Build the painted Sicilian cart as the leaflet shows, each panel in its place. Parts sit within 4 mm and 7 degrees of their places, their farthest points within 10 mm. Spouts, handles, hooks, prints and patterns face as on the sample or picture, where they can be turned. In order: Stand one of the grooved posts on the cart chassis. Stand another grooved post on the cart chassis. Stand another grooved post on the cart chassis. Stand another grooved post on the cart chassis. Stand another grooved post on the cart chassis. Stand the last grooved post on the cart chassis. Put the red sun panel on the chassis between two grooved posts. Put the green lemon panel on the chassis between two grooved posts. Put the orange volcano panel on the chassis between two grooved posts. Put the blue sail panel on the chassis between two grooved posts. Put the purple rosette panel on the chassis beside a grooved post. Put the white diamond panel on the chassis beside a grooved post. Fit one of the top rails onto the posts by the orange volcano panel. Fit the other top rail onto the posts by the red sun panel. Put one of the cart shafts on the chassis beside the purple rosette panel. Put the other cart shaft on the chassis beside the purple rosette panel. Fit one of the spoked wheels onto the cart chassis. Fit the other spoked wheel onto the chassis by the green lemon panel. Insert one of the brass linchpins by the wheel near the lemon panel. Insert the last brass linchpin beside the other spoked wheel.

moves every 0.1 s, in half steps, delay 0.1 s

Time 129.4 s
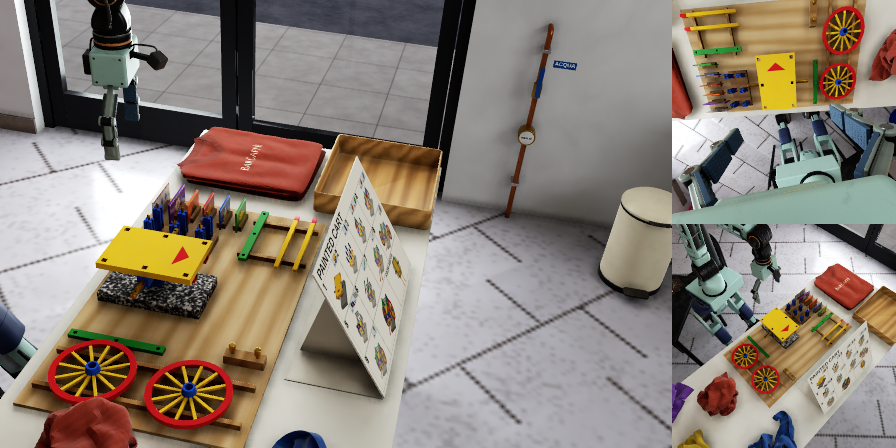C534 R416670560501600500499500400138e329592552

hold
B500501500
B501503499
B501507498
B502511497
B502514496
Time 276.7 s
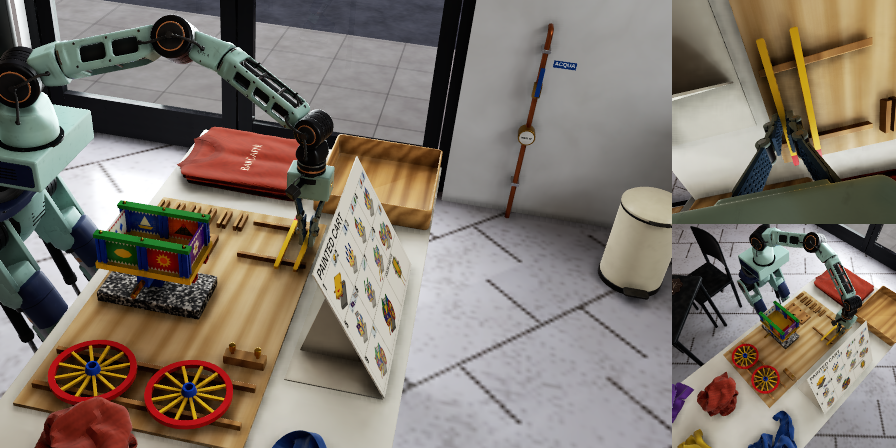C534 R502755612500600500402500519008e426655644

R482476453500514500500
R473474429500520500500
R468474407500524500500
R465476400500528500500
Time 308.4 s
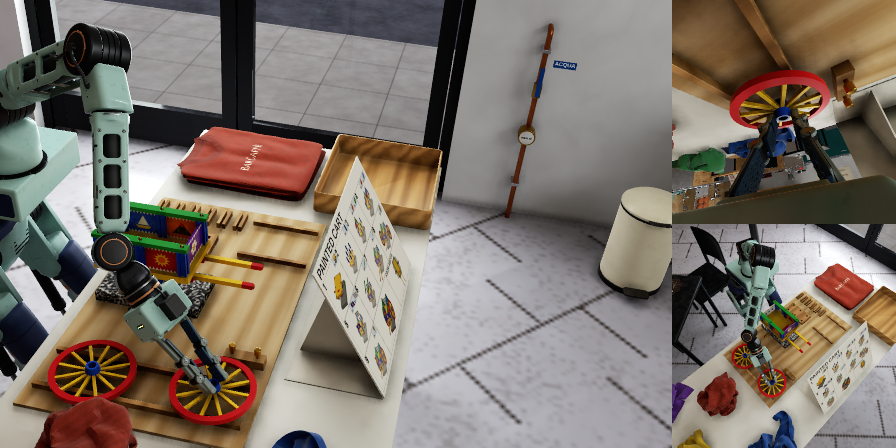C534 R463748493562572470544500590025e405633571

R529438568509472524500
R536444589509466531500
R541452602509460537500e525492570
R541456609506458540500e535506575
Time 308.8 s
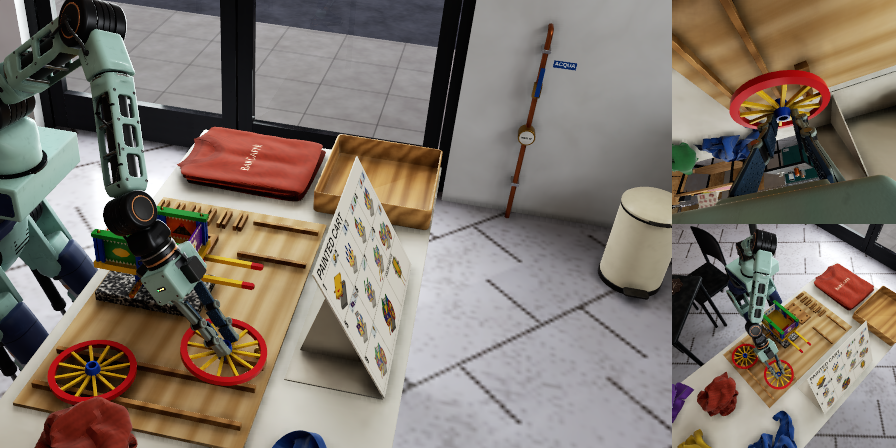C534 R469734509552585488522500597025e404624585

R539460609504458541500
R539456609502458542500
R542456610498458543500
R542458610495458540500
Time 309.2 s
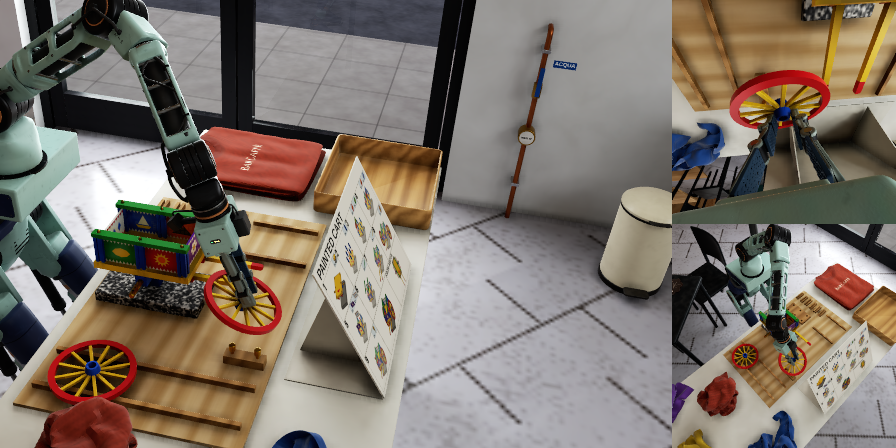C534 R478725532525597502491500600025e411628598

R538460607493458539500
R529462604488458538500
R513474602486458539500
R482492593485458535500
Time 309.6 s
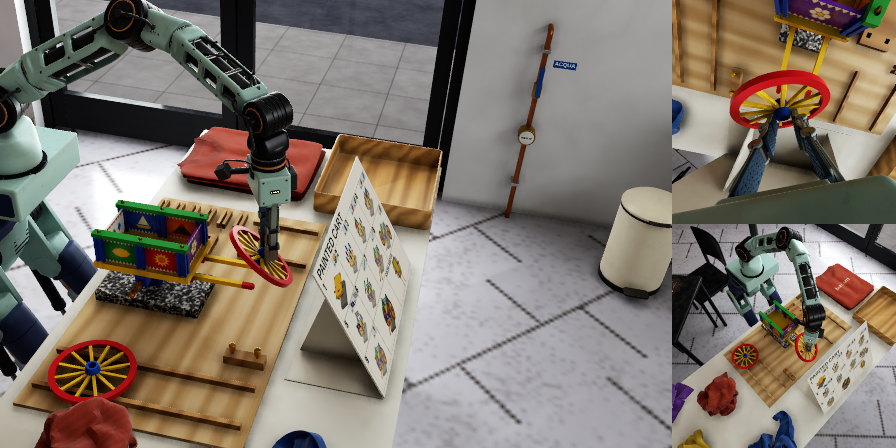C534 R484717552499600499465501593025e416633606

R455508588482458534500
R431518582478460533500e483492612
R417528578473460533500
R411534577473458531500
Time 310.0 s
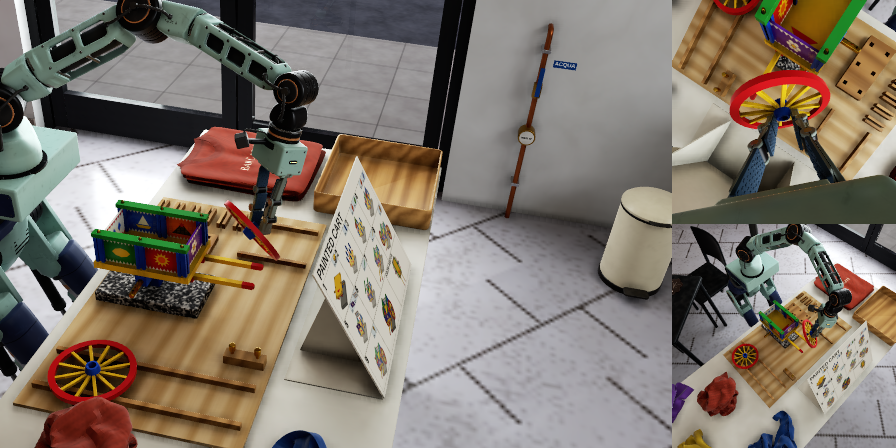C534 R476718571477595481437501578025e416634625

R410532575471458527500
R408532575469458526500
R411534577466460523500
R411536577464460519500
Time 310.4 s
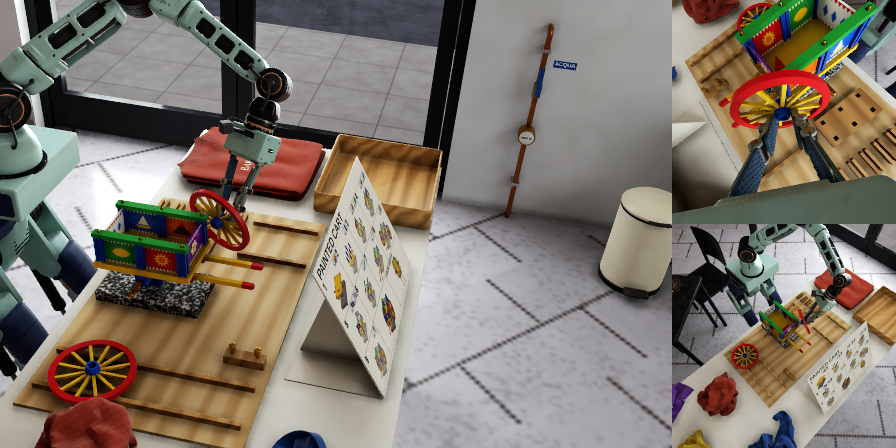C534 R457725588470583453416501555025e404632652

R415534571466462517500
R425542557469466513500
R440552540474474509500
R458554519483484506500
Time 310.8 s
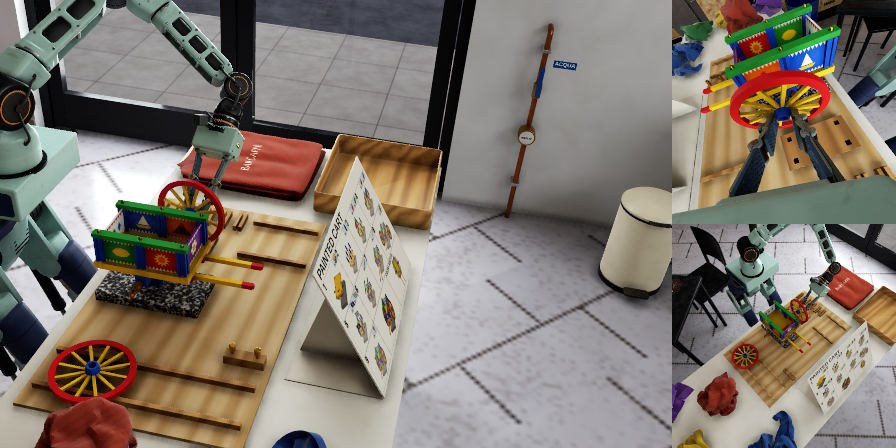C534 R439733603479563426404500528025e386638676

R477546502492492503500
R490534495
R497518499
R499506498
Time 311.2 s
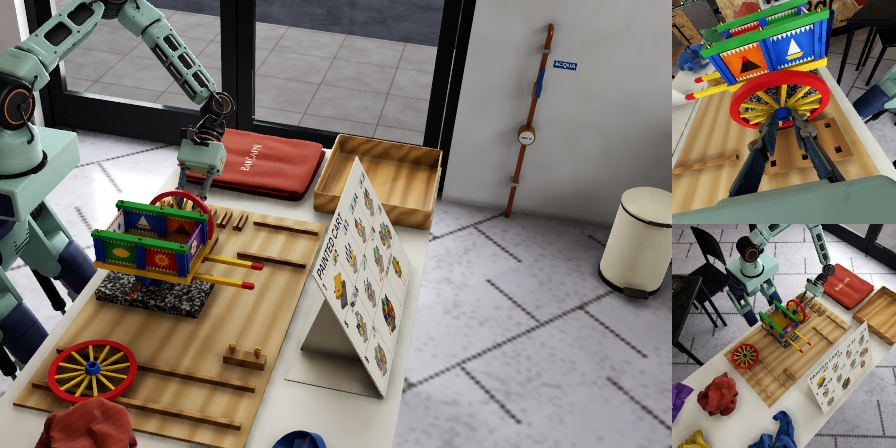C534 R433743605484556419402500520025e382647684

R500502500
hold
hold
hold
R499498498500498500500
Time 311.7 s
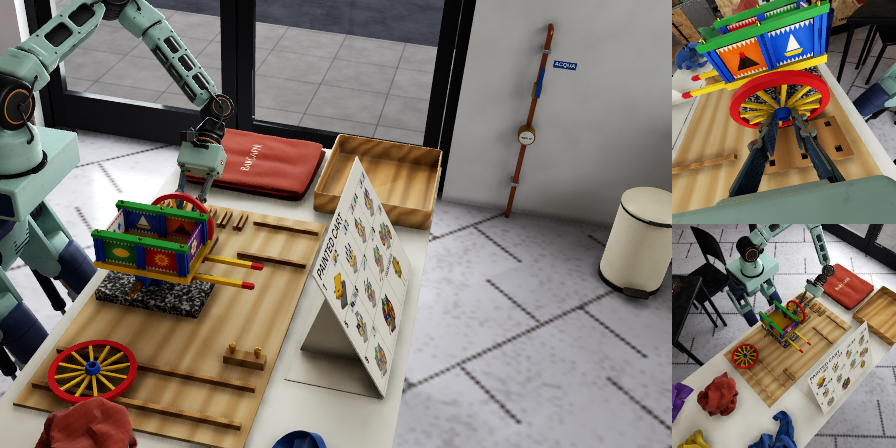C534 R433744605483557419402500520025e382647684

R497498499502498499500
R496496495506498500500
R495496493512500498500
R496494489516500497500
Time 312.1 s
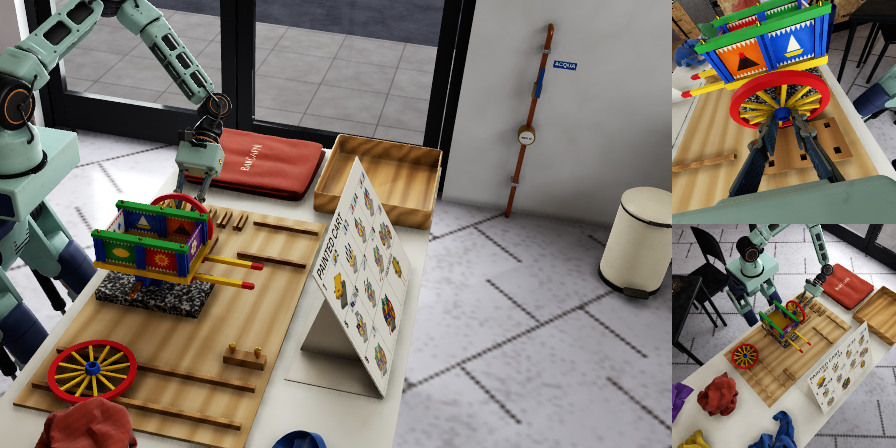C534 R432743604485559421402499519025e381645683

R497492486518500496500
R498492488516500497500
R499496492512500498500
R499498498
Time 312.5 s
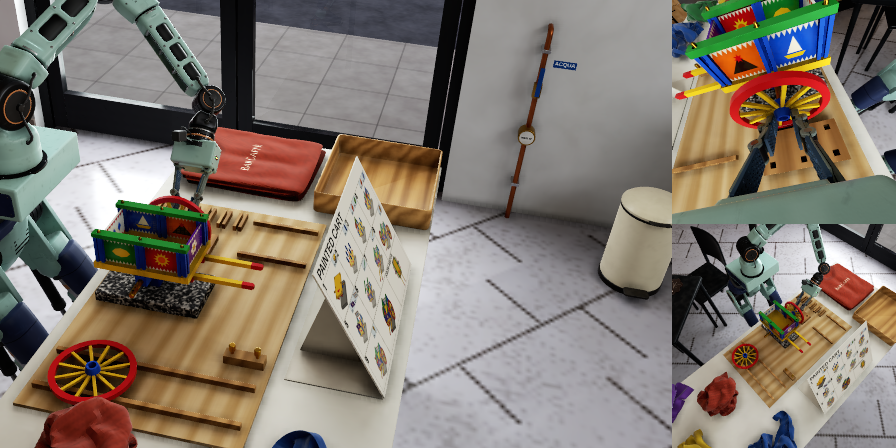C534 R432742601487569429402500519025e381636678

R500500500502500499500
hold
hold
R497500492
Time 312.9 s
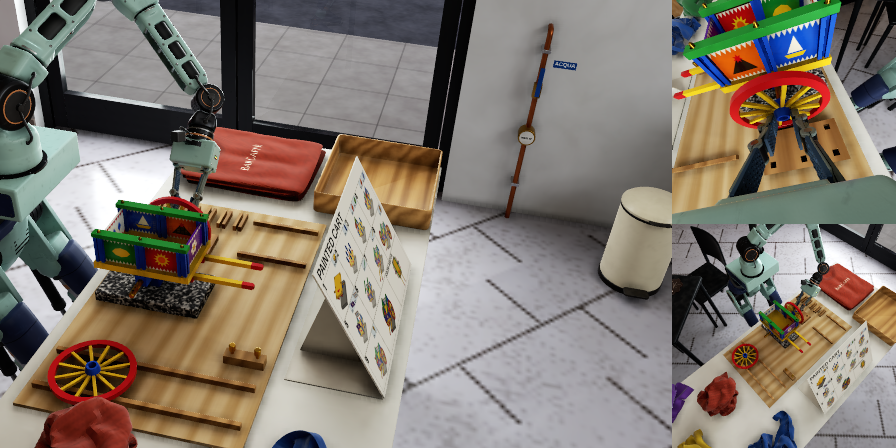C534 R432742601487570430402500518025e382634676

R497498484
R495498474
R496500470
R493500469
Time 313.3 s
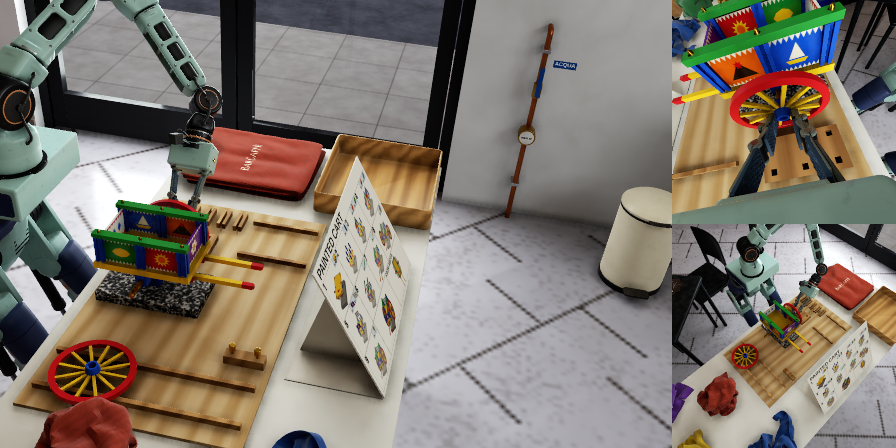C534 R431742597487570430402500518025e382633675

R494500472
R496500482
R499500490
hold
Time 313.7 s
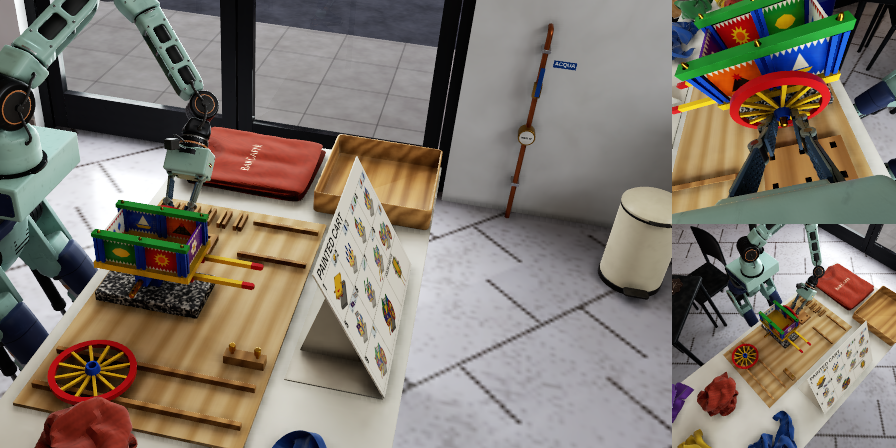C534 R430742592487570430402500518025e384633674

R499498496
hold
hold
R499500498498500501514
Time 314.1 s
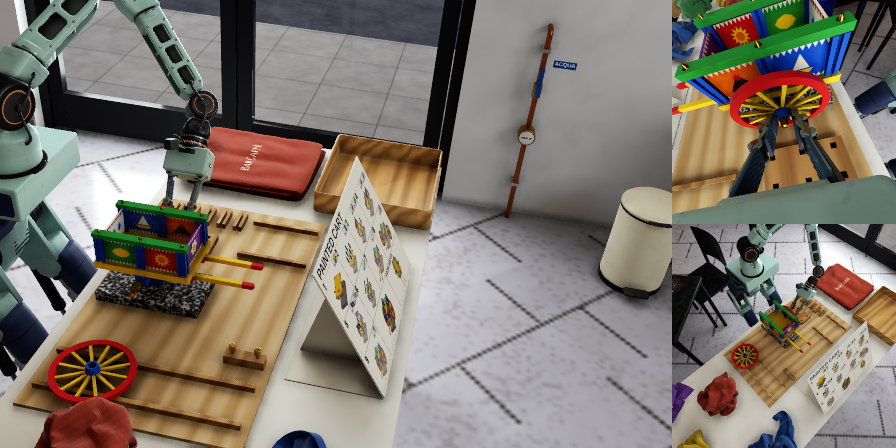C534 R430742592487570430402500518025e384633674

hold
hold
R499500498
R501498502
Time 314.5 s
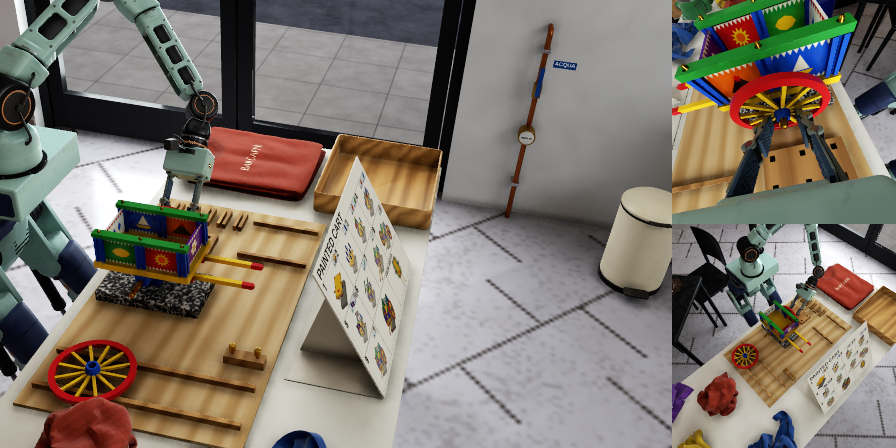C534 R430742592487570430402500519039e384633674

R503494509
R505480520
R506460530
R506438534502498499500
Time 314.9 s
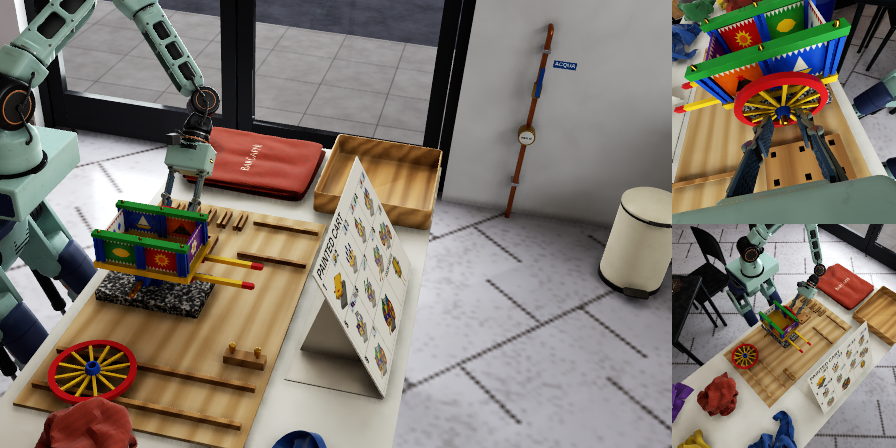C534 R431737596487570430402500518039e381630674

R506420530504496501500
R501412510508486499500
R498418482516474498500
R491430452525462499500
